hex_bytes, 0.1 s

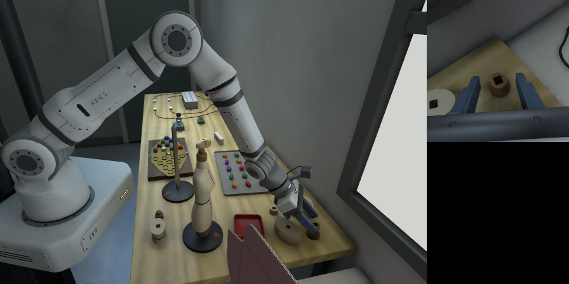R 283 511 497, 68 69 -24, -34 0 -94, 50. Base. Camera 562, 1 47 88, 100 -1 0

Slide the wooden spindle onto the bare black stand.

7ED7FD835800800800AA7800800800
